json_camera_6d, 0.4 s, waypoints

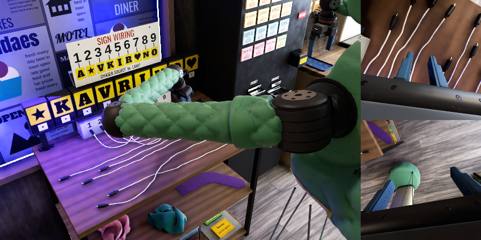R 608 -304 1400, 2 82 57, 85 -32 42, 110. L 31 -92 1607, 30 56 77, 74 37 -56, 30. Base. Camera 928, -2 -82 -57
{"right": {"position": [0.608, -0.304, 1.400], "rotation": [-0.525, -0.474, 0.707, 0.851, -0.316, 0.420], "gripper": 0.110}, "left": {"position": [0.031, -0.092, 1.607], "rotation": [0.601, -0.739, 0.305, 0.740, 0.370, -0.562], "gripper": 0.030}, "base": [0.000, 0.000, 0.000]}

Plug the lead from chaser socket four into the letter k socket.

{"right": {"position": [0.608, -0.304, 1.401], "rotation": [-0.525, -0.476, 0.706, 0.851, -0.316, 0.420], "gripper": 0.110}, "left": {"position": [0.125, -0.114, 1.649], "rotation": [0.771, -0.624, 0.125, 0.505, 0.481, -0.717], "gripper": 0.030}, "base": [0.000, 0.000, -0.001]}
